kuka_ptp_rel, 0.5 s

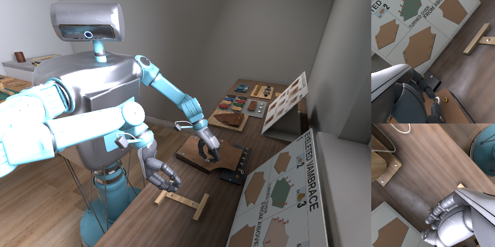R joints 114 52 -105 131 60 -76 -96, 528 -214 162, 94 0 -34, -34 0 -94, 12, tips 15 34 124, 21 60 125, 4 61 125. L joints 58 21 -55 109 25 -89 46, 534 54 45, 1 0 -100, -97 25 -1, 5, tips 18 -32 107, 19 -59 108, 7 -44 66. Torso joints 230. Base. Camera 717 -557 569, -37 79 -49, 90 43 1

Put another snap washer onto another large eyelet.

R: PTP_REL {A1 0.05, A2 0.01, A3 0.03, A4 0.05, A5 0.04, A6 -0.04, A7 0.01}
L: PTP_REL {A1 -3.71, A2 3.15, A3 -1.93, A4 12.38, A5 -2.10, A6 -6.15, A7 5.49}
L: GRIP(0.0)
L: SET_middle({middle_x 0.0, middle_y -0.1, middle_z -1.4})
